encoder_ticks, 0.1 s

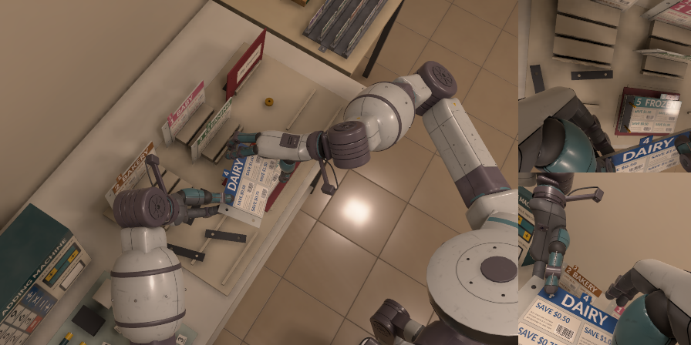R joints 119 37 -59 126 53 -87 59, 688 12 227, 27 15 -95, 89 35 31, 119, tips 22 -14 152, 30 130 153, 6 130 154. L joints 118 49 -62 93 122 -97 101, 692 127 208, -55 -79 -27, -30 -11 95, 0, tips 21 -48 153, 29 -68 154, 6 -69 155. Torso joints 283. Base. Camera 413 494 1386, 20 -37 -91, -76 -64 9
3400,2472,1380,3482,2654,1061,2714,119,22,-14,152,30,130,153,6,130,154,3389,2603,1344,3109,3441,941,3195,0,21,-48,153,29,-68,154,6,-69,155,283,0,0,2048

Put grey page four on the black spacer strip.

3365,2492,1369,3504,2604,1130,2692,119,22,-14,151,30,130,154,6,130,154,3390,2603,1346,3107,3442,942,3196,0,20,-59,149,29,-61,152,6,-65,153,282,0,0,2048
